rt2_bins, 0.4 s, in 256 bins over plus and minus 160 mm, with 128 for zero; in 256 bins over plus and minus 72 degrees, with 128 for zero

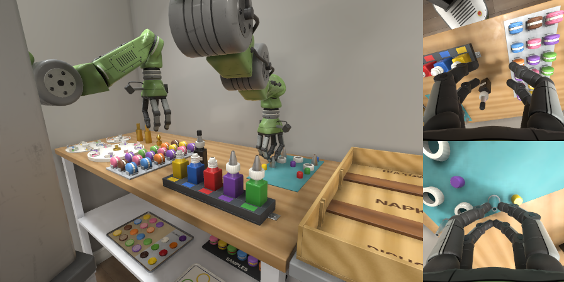R 610 -264 897, 0 0 -100, -74 67 0, 10, tips 18 -11 146, 18 15 146, -18 5 147, -18 -7 146. L 434 99 1045, 0 0 -100, 58 81 0, 52, tips 19 34 146, 18 -34 146, -18 -34 146, -18 34 146. Base. Camera -197 -318 1170, 91 32 -25, 32 -95 -4

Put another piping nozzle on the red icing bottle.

0 127 128 140 128 128 128 255 128 128 128 128 128 128 128 128 128 128 128 128 128 128 128 128 128 128 147 128 128 128 128 128 128 128 128 128 128 128 128 128 128 128
